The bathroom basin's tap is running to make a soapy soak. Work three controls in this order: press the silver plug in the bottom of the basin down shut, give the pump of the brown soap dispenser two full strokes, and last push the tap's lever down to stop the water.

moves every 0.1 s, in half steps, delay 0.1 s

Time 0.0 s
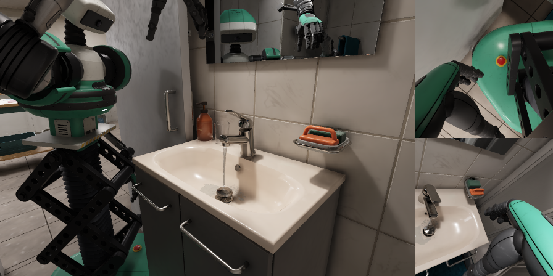C517 R486482384500600500600500497096t515488623i521606624m504606625r487607622l472604602e431495335 L389654498446572457430433475096t515512623i521394624m504394625r487393622l472395602e340542528

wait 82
Rt502501500i500501500
Rt524515503i501509496m500505499r500501500
Rt552545494i502520490m500517497r499510496l499503498
Rt557573475i505535476m500530490r498521491l496505496
Rt529589456i505532475m500537481r496525486l491512490
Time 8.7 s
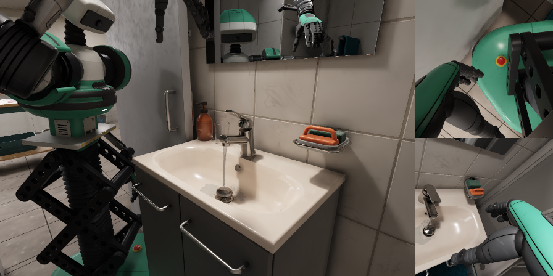C517 R486482384500600500600500497082t566527618i523625615m504624622r487617618l471606602e431495335 L389654498446572457430433475096t515512623i521394624m504394625r487393622l472395602e340542528

Rt494574457i503518483m501528481r496525482l489518483
Rt480544474m501515488r497516487
Rt484517491i500500499m500504496r499505496l497505495
Rt493501502i496487512m499487510r500495504l499502498
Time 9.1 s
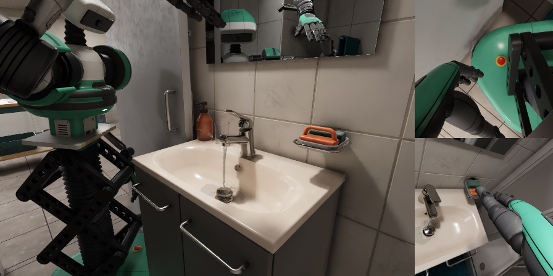C517 R486482384500600500600500497031t561600576i526640601m505652604r483641601l461621588e431495335 L389654498446572457430433475096t515512623i521394624m504394625r487393622l472395602e340542528

Rt494485510i491456525m499446522r502463519l501487510
Rt487470512i491427524m501406498r505419506l507450515
Rt476459505i496426511m502411465r506411471l514423491
Rt469458494i500454500m502449451r505440446l514436463
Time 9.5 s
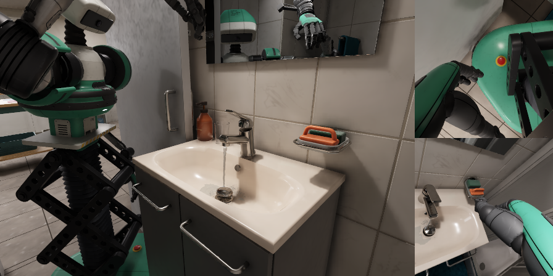C517 R486482384500600500600500497000t545575588i516571629m505559607r488560609l465567605e431495335 L389654498446572457430433475096t515512623i521394624m504394625r487393622l472395602e340542528

Ri501481497l513471458
Rt488486495m501498488l506495478
Ri500498499m500499496l501499491
Rt497497499i500495498
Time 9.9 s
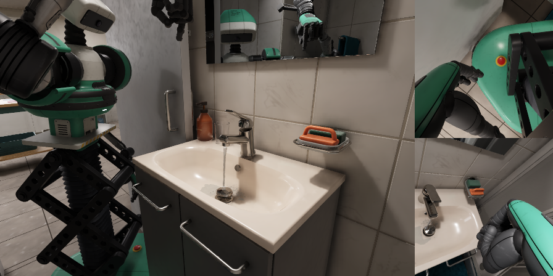C517 R486482384500600500600500497000t523547581i517552626m506544575r490540566l478538563e431495335 L389654498446572457430433475096t515512623i521394624m504394625r487393622l472395602e340542528

R500506500i500496499l500501497
R504524502500498498500i500496499e480504486
R506548504500496496500e456508471
R510576504502492494500i500499500e433512461
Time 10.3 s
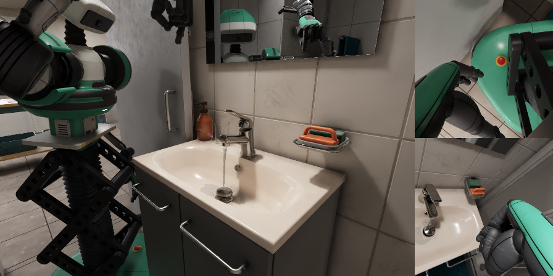C517 R487487385501600500600499498000t521544580i517547624m506543574r490540566l478539560e427496332 L389654498446572457430433475096t515512623i521394624m504394625r487393622l472395602e340542528

R512596504502488494500e425518461
R514606506502486492500e427526467
R516608508502484490500e432528473
R518612508504482488500e428516477
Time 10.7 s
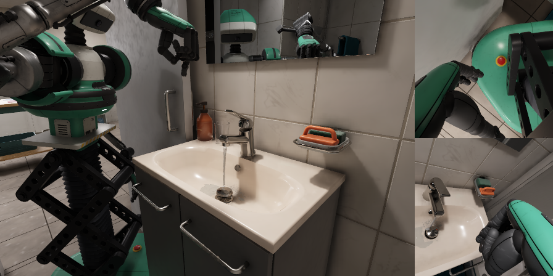C517 R489505386506600501600494506000t521544580i517547624m506543574r490540566l478539560e416499327 L389654498446572457430433475096t515512623i521394624m504394625r487393622l472395602e340542528

R518612508504482488500
R518610510504482488500
R520610512502482486500
R522610512502482486500
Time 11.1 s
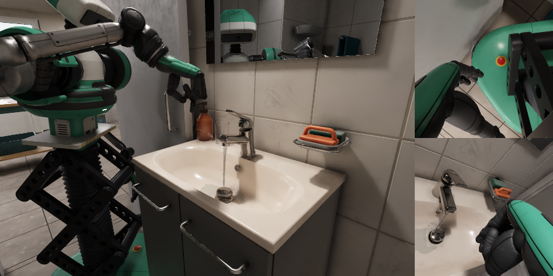C517 R493528388513599504597487518000t521544580i517547624m506543574r490540566l478539560e404501323 L389654498446572457430433475096t515512623i521394624m504394625r487393622l472395602e340542528

R524610512502482488500
R526610514504482488500
R528608518504484488500
R530608519502486488500
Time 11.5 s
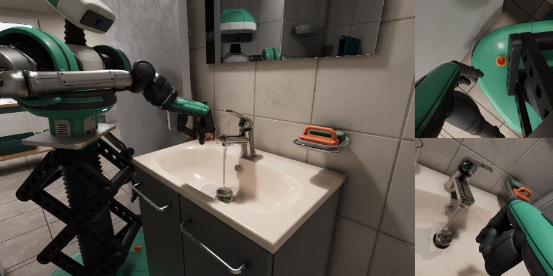C517 R499550391520598508593479530000t521544580i517547624m506543574r490540566l478539560e402505323 L389654498446572457430433475096t515512623i521394624m504394625r487393622l472395602e340542528

R530606521502488490500
R532602521502490492500
R530592521
R526572520
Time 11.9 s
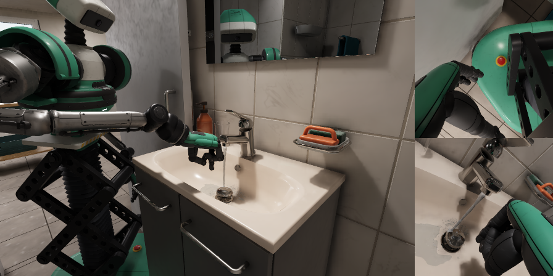C517 R505571395525596511589473537000t521544580i517547624m506543574r490540566l478539560e406515326 L389654498446572457430433475096t515512623i521394624m504394625r487393622l472395602e340542528

R518550514
R510524508
hold
hold
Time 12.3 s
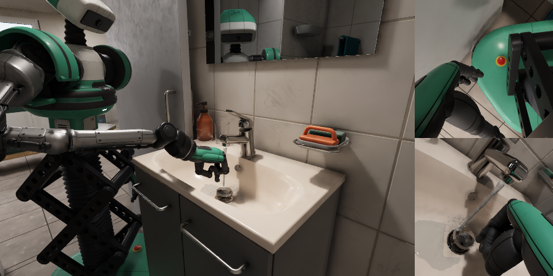C517 R508580398525596511589473537000t521544580i517547624m506543574r490540566l478539560e410523329 L389654498446572457430433475096t515512623i521394624m504394625r487393622l472395602e340542528

hold
hold
hold
hold
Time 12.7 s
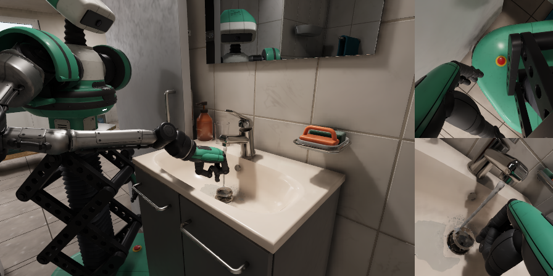C517 R508580398525596511589473537000t521544580i517547624m506543574r490540566l478539560e410523329 L389654498446572457430433475096t515512623i521394624m504394625r487393622l472395602e340542528

hold
hold
hold
hold
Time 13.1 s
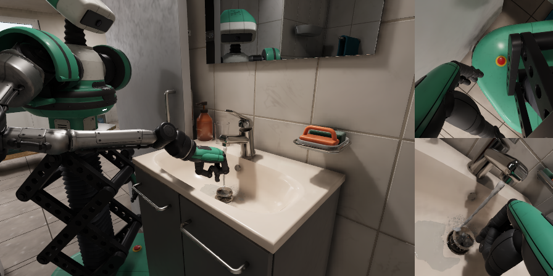C517 R508580398525596511589472537000t521544580i517547624m506543574r490540566l478539560e410523329 L389654498446572457430433475096t515512623i521394624m504394625r487393622l472395602e340542528

hold
hold
hold
hold
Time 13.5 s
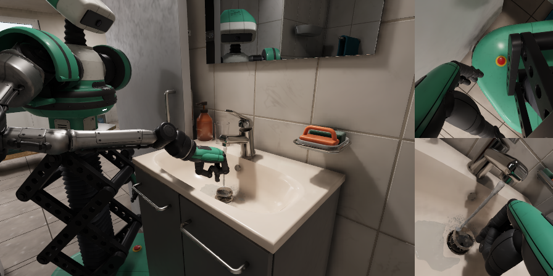C517 R508580398525596511589472537000t521544580i517547624m506543574r490540566l478539560e410523329 L389654498446572457430433475096t515512623i521394624m504394625r487393622l472395602e340542528

hold
hold
hold
hold
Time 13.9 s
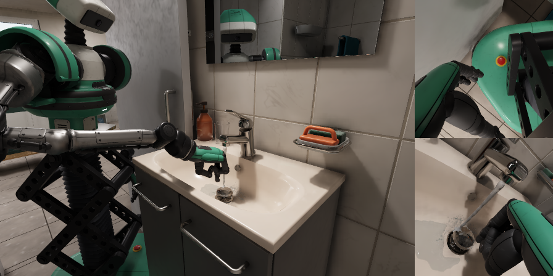C517 R508580398525596511589472537000t521544580i517547624m506543574r490540566l478539560e410523329 L389654498446572457430433475096t515512623i521394624m504394625r487393622l472395602e340542528

hold
hold
hold
hold
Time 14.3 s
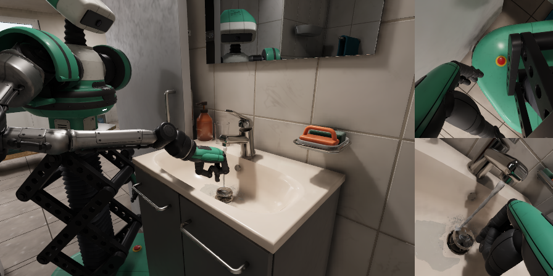C517 R508580398525596511589472537000t521544580i517547624m506543574r490540566l478539560e410523329 L389654498446572457430433475096t515512623i521394624m504394625r487393622l472395602e340542528

hold
hold
hold
hold
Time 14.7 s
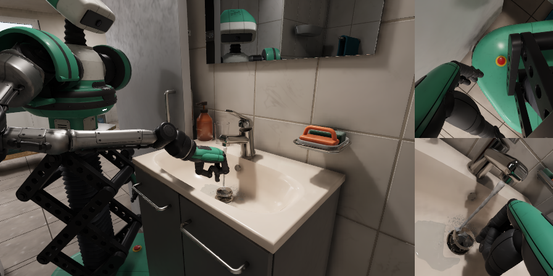C517 R508580398525596511589472537000t521544580i517547624m506543574r490540566l478539560e410523329 L389654498446572457430433475096t515512623i521394624m504394625r487393622l472395602e340542528

hold
hold
hold
hold
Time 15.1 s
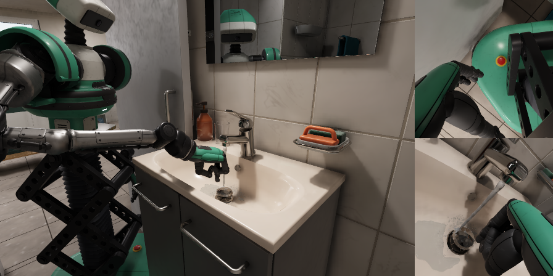C517 R508580398525596511589472537000t521544580i517547624m506543574r490540566l478539560e410523329 L389654498446572457430433475096t515512623i521394624m504394625r487393622l472395602e340542528

hold
hold
hold
R508510508
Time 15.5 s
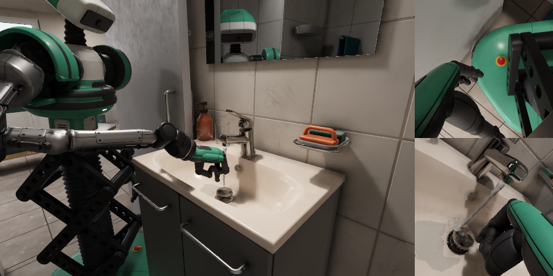C517 R508580398525596511589472537000t521544580i517547624m506543574r490540566l478539560e410523329 L389654498446572457430433475096t515512623i521394624m504394625r487393622l472395602e340542528

R516522516
R518530518
R514530514
R508528510
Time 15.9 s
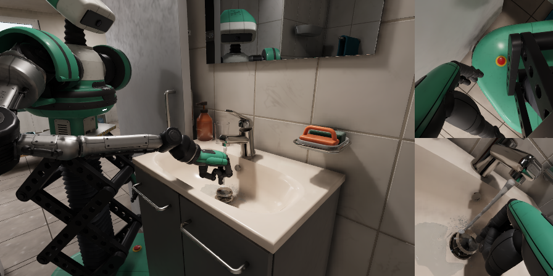C517 R511584400525596511589473537000t521544580i517547624m506543574r490540566l478539560e413526332 L389654498446572457430433475096t515512623i521394624m504394625r487393622l472395602e340542528

R506528506
R502528502
R500528500
R500526500
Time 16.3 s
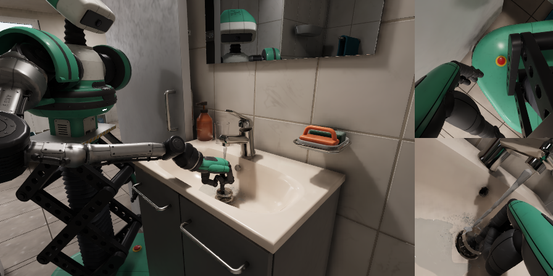C517 R512590401525596511589473537000t521544580i517547624m506543574r490540566l478539560e414530334 L389654498446572457430433475096t515512623i521394624m504394625r487393622l472395602e340542528

R500526500i500502501
R500516500
hold
hold
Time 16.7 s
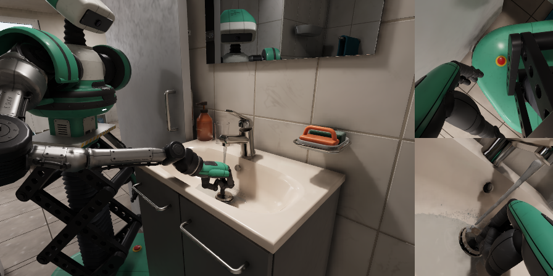C517 R512593401526596511589472537000t521544580i518547624m506543574r490540566l478539560e414532335 L389654498446572457430433475096t515512623i521394624m504394625r487393622l472395602e340542528

Ri499502501
hold
R498506500i499503501
R494488498
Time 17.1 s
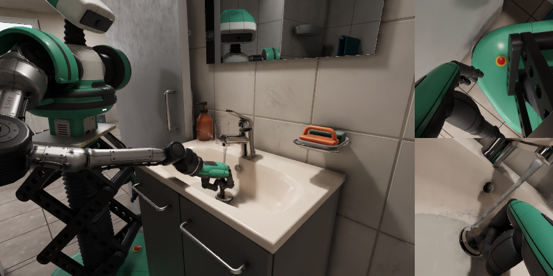C517 R512593401526596511589472537000t521544580i517546624m506543574r490540566l478539560e414532335 L389654498446572457430433475096t515512623i521394624m504394625r487393622l472395602e340542528

R488462496500498500500i499504501
R476426498502494498500i500501500
R460406503502490498500i500499500
R444398511504488498500i500501500
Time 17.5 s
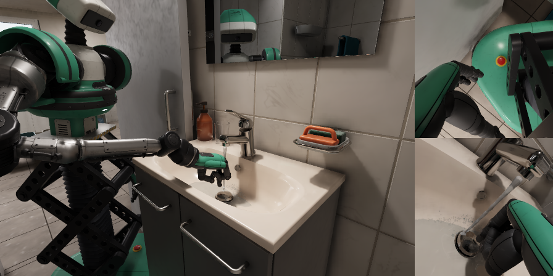C517 R509583401526596512588471539000t521544580i517547624m506543574r490540566l478539560e412527332 L389654498446572457430433475096t515512623i521394624m504394625r487393622l472395602e340542528

R436400519506486498500i500501500
R438402529508484498500
R443404537508482498500i500499500
R455404549508480498500i500498500
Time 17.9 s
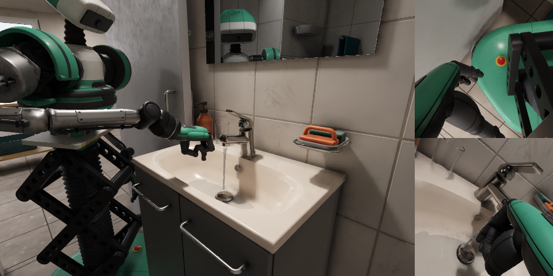C517 R497563405527595518583468546000t521544580i517548624m506543574r490540566l478539560e405514325 L389654498446572457430433475096t515512623i521394624m504394625r487393622l472395602e340542528

R471404560508480496500i500499500
R487408572508482496500i500501500
R501414580508482496500e556516517
R513422586508482496500
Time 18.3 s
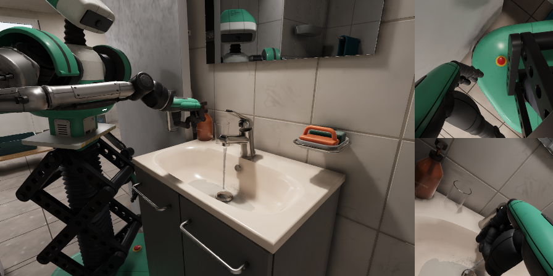C517 R491544418527593527575463554000t521544580i518546624m506543574r490540566l478539560e406511325 L389654498446572457430433475096t515512623i521394624m504394625r487393622l472395602e340542528

R523426588508482496500i500502501
R526428592506484498500i500502501
R526432594506486498500
R520444600504490498500
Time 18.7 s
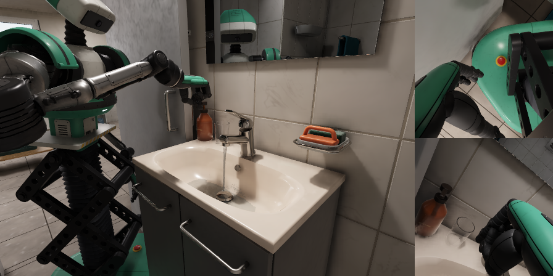C517 R496527439525591534567458562000t521544580i518547624m506543574r490540566l478539560e428517336 L389654498446572457430433475096t515512623i521394624m504394625r487393622l472395602e339542528

R516456606504494498500
R508472610
R502490606
R495504586
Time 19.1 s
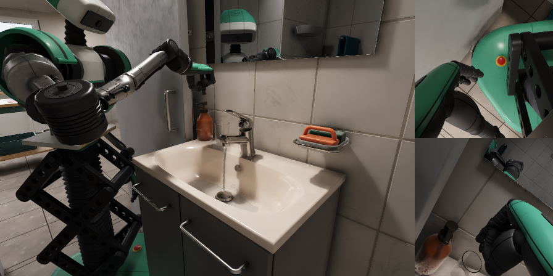C517 R498521459524590536565457563000t521544580i518547624m506543574r490540566l478539560e442519348 L389654498446572457430433475096t515512623i521394624m504394625r487393622l472395602e339542528

R493510560
R495508530
hold
hold
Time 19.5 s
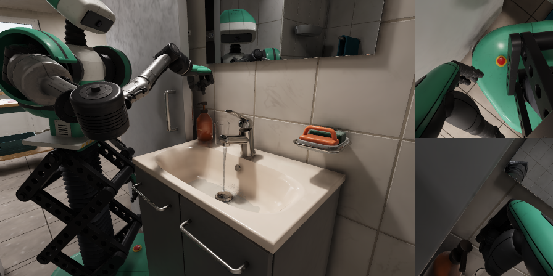C517 R497522470525590536565457563000t521544580i518547624m506543574r490540566l478539560e449520359 L389654498446572457430433475096t515512623i521394624m504394625r487393622l472395602e340542528

hold
hold
hold
hold
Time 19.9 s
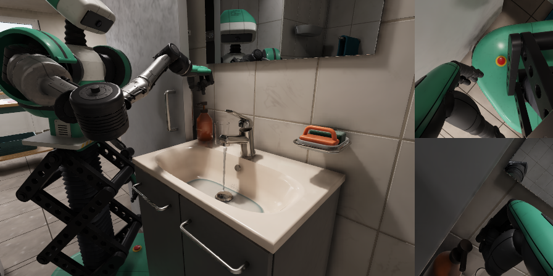C517 R497522470525590536565457563000t521544580i518547624m506543574r490540566l478539560e449520359 L389654498446572457430433475096t515512623i521394624m504394625r487393622l472395602e340542528

R500500500
hold
hold
R500508504
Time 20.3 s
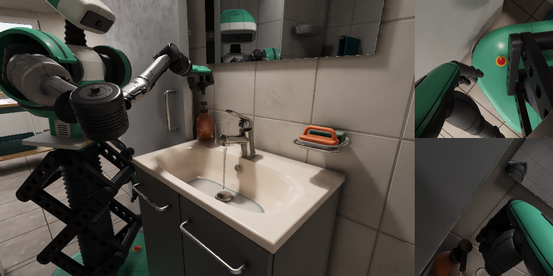C517 R497522470525590536565457563000t521544580i518547624m506543574r490540566l478539560e449520359 L389654498446572457430433475096t515512623i521394624m504394625r487393622l472395602e340542528

R500522512
R498532514
R498534510
R500532504
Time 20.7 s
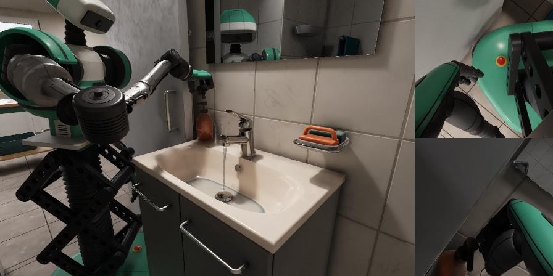C517 R497527472525590536565457563000t521544580i518547624m506543574r490540566l478539560e449522360 L389654498446572457430433475096t515512623i521394624m504394625r487393622l472395602e340542528

R500532500
R500532498
R500534500i499500500
R500530500
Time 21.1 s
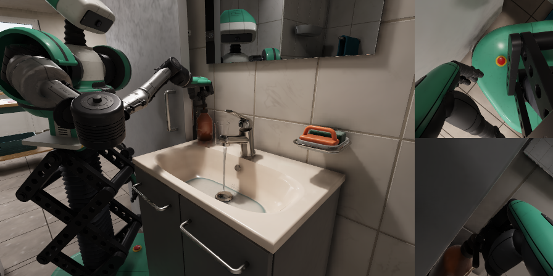C517 R497533472525589537564456563000t521544580i517548625m506543574r490540566l478539560e447526359 L389654498446572457430433475096t515512623i521394624m504394625r487393622l472395602e340542528

R502522500
hold
hold
hold
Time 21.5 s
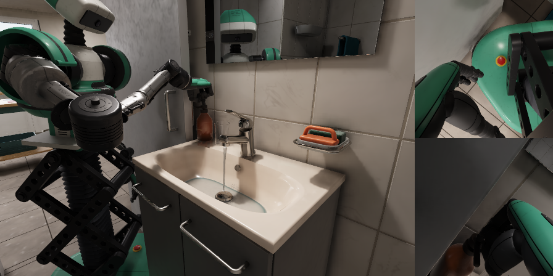C517 R497533472526589538564455563000t521544580i517549625m506543574r490540566l478539560e447526359 L389654498446573457430433475096t515512623i521394624m504394625r487393622l472395602e340542528

R504506500i500497499
R504492500
R504478502
R502472500i500497499
